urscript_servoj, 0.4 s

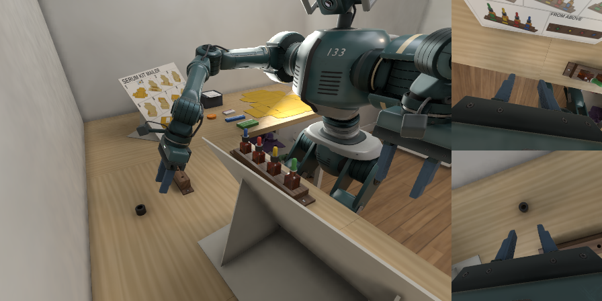R joints 95 7 -109 67 -104 64 -109, 628 -27 77, 44 -4 -89, -8 -100 1, 44. L joints 93 92 -74 132 102 -104 42, 292 362 194, 1 0 -100, 0 -100 0, 47. Torso joints 362. Base. Camera 708 501 454, -41 -77 -49, -87 49 -4
servoj([1.6557, 0.1303, -1.9101, 1.1620, -1.8101, 1.1199, -1.9086]) # right
rq_move(154) # right
servoj([1.6191, 1.5973, -1.2859, 2.2964, 1.7883, -1.8140, 0.7298]) # left
rq_move(145) # left
set_torso([0.362])
set_base([0.000, 0.000, 0.0000])

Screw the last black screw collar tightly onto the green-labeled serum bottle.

servoj([1.5539, 0.1115, -1.8755, 0.9094, -1.7756, 0.9109, -2.3475]) # right
servoj([1.6189, 1.5985, -1.2861, 2.2965, 1.7883, -1.8136, 0.7287]) # left
